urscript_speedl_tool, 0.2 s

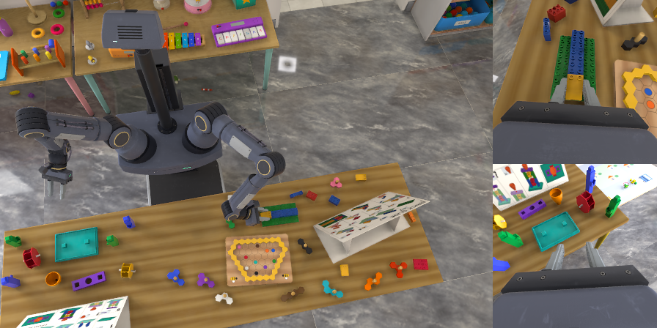R -777 1633 575, -18 68 -71, -97 0 25, 42. L 135 1788 539, 74 67 11, 15 0 -99, 31. Base. Camera 2579, 2 91 41, 100 -2 0

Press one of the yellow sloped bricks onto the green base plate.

speedl(in_tool([0.000, 0.000, 0.000, 0.00, 0.00, 0.00]), a=5) # right
rq_move(157) # right
speedl(in_tool([-0.009, -0.001, 0.009, 0.00, 0.00, 0.00]), a=5) # left
rq_move(255) # left
set_base([0.000, 0.000, 0.00])
